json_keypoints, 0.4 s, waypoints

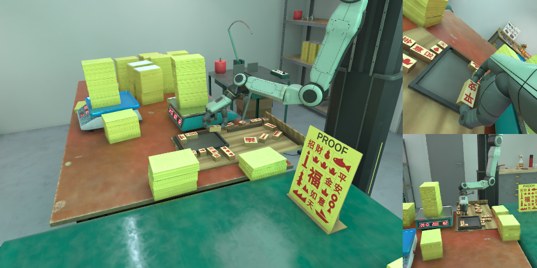R 377 -428 845, 12 -3 -99, 95 -28 13, 34, tips 20 20 137, 20 92 138, 8 54 75, -13 52 68. Base. Camera 1111 614 1439, -48 -76 -44, -83 55 -4
{"arm": {"points": [361.8, -424.0, 964.1, 350.9, -420.1, 841.6, 402.4, -435.5, 848.6], "thumb": [20.2, 19.9, 137.4], "index": [20.4, 92.5, 138.0], "middle": [8.1, 53.8, 75.2], "ring": [-13.3, 51.8, 67.8]}, "base": [0.0, 0.0, 0.000]}

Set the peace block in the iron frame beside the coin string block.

{"arm": {"points": [392.4, -465.6, 962.6, 392.3, -465.4, 841.0, 429.8, -474.8, 847.3], "thumb": [21.3, 34.2, 134.7], "index": [22.3, 78.5, 134.7], "middle": [8.1, 53.8, 75.1], "ring": [-13.3, 51.9, 67.8]}, "base": [-0.1, 0.0, 0.000]}
